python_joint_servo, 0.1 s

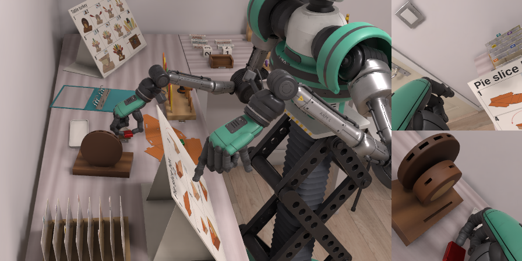R joints 4 13 1 108 9 -71 7, 489 -268 51, 2 -1 -100, 100 -6 2, 16, tips 17 22 107, 18 62 108, 7 44 64, -10 42 57, -22 41 52. L joints 22 65 7 116 63 -89 21, 459 381 323, 0 0 -100, -100 0 0, 72, tips 15 12 123, 16 -105 124, 6 -43 75, -10 -40 66, -21 -39 60. Torso joints 327. Base. Camera 902 1258 978, -34 -80 -50, -93 36 5
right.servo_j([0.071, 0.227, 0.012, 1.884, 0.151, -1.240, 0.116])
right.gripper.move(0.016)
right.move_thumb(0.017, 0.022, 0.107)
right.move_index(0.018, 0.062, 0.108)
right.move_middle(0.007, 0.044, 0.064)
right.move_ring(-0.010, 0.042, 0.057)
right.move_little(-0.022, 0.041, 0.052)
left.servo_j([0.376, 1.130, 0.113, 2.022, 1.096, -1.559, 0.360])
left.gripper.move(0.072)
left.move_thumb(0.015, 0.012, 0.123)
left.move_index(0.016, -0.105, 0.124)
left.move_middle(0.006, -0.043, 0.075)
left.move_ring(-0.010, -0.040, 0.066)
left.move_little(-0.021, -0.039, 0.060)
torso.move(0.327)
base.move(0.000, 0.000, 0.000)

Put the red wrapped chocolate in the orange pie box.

right.servo_j([-0.098, 0.229, -0.009, 2.068, 0.165, -1.256, 0.100])
right.gripper.move(0.001)
right.move_thumb(0.017, 0.024, 0.105)
right.move_index(0.019, 0.057, 0.106)
right.move_ring(-0.011, 0.043, 0.057)
right.move_little(-0.021, 0.041, 0.052)
left.servo_j([0.375, 1.130, 0.114, 2.023, 1.096, -1.559, 0.360])
left.gripper.move(0.071)
left.move_index(0.016, -0.106, 0.124)
left.move_ring(-0.010, -0.040, 0.067)
